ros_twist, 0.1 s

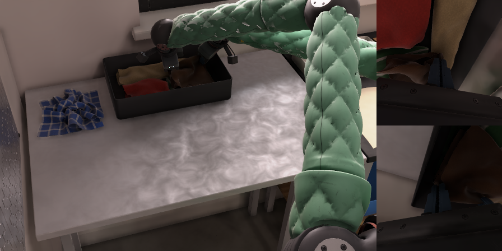R 981 346 61, 46 23 -86, -70 68 -20, 3. L 957 463 60, 52 -6 -85, 85 12 51, 2. Camera -356 519 943, 75 -7 -66, -9 -100 0

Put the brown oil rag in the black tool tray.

right_twist: {linear: {x: 0.003, y: 0.002, z: 0.000}, angular: {x: 0.00, y: 0.00, z: 0.00}}
right_gripper: {position: 0.015}
left_twist: {linear: {x: 0.000, y: 0.000, z: 0.000}, angular: {x: 0.00, y: 0.00, z: 0.00}}
left_gripper: {position: 0.016}
